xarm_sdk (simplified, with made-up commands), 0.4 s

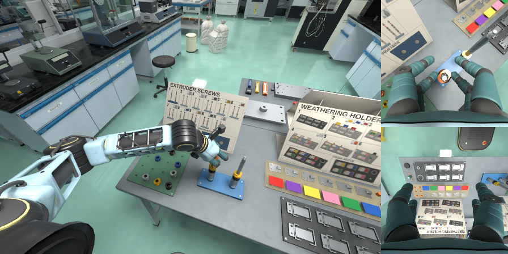R 359 -427 432, 0 0 -100, 0 100 0, 112, tips 19 -66 131, 19 66 131, -19 66 131, -19 -66 131. L 475 37 202, 44 -41 -80, -68 -73 0, 36, tips 19 26 131, 19 -26 131, -19 -21 133, -19 20 133. Base. Head 19 46. Camera 129 25 687, 66 23 -72, 32 -95 0
right.set_servo_cartesian([359.4, -427.1, 432.1, 179.9, -0.1, -179.9])
right.set_gripper_position(850)
right.move_thumb(18.6, -65.9, 131.2)
right.move_index(18.6, 65.7, 131.2)
right.move_middle(-18.6, 65.7, 131.2)
right.move_ring(-18.6, -65.7, 131.2)
left.set_servo_cartesian([475.2, 36.7, 201.7, 179.9, -37.1, -42.6])
left.set_gripper_position(276)
left.move_thumb(18.6, 26.2, 131.4)
left.move_index(18.6, -26.3, 131.2)
left.move_middle(-18.6, -20.6, 133.4)
left.move_ring(-18.6, 20.3, 133.4)
base.move(0.0, 0.0, 0.0)
head.move(18.8, 45.9)

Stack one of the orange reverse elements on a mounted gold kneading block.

right.set_servo_cartesian([359.1, -426.8, 432.3, 179.9, -0.1, -180.0])
left.set_servo_cartesian([474.8, 37.1, 157.1, 179.9, -38.0, -42.7])
left.set_gripper_position(278)
left.move_thumb(18.6, 26.3, 131.4)
left.move_index(18.6, -27.0, 131.4)
left.move_middle(-18.6, -10.9, 131.0)
left.move_ring(-18.6, 11.6, 131.3)
base.move(0.0, -0.1, 0.0)
